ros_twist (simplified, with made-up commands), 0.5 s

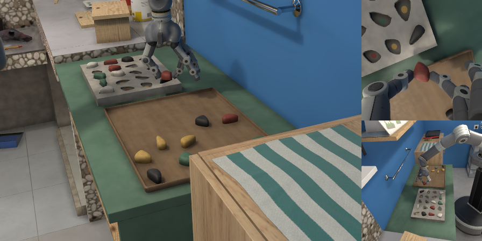R 599 -283 94, 6 2 -100, 37 -93 0, 31, tips 0 -29 176, 30 97 175, 0 25 178, -30 99 175. Base. Camera -622 -1006 628, 78 44 -45, 46 -88 -5

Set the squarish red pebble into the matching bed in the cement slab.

twist: {linear: {x: -0.043, y: 0.187, z: -0.010}, angular: {x: 0.00, y: 0.00, z: 1.28}}
gripper: {position: 0.016}
thumb: {thumb_x: 0.000, thumb_y: 0.000, thumb_z: 0.000}
index: {index_x: 0.000, index_y: 0.000, index_z: 0.000}
middle: {middle_x: 0.000, middle_y: 0.000, middle_z: 0.000}
ring: {ring_x: 0.000, ring_y: 0.000, ring_z: 0.000}
cmd_vel: {linear: {x: 0.000, y: 0.000}, angular: {z: 0.000}}
